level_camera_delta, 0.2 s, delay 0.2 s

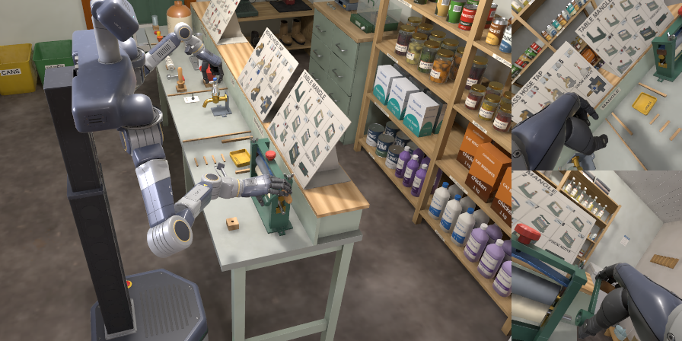R 88 1038 1220, 61 76 20, 77 -64 7, 91, tips 15 -9 124, 21 95 126, 4 100 125, -12 102 121, -27 94 107. L -162 920 1827, 0 100 0, -100 0 -4, 19, tips 16 -24 125, 14 -72 125, 6 -43 74, -10 -41 66, -21 -39 60. Base. Camera 1243, 1 61 79, 100 -2 0

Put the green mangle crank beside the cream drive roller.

R561564492499500500485t498537502i499482501m501486500r501494501l500500500 L499500500500500500499t500500500i499501500m500500500l499500500 B500500500
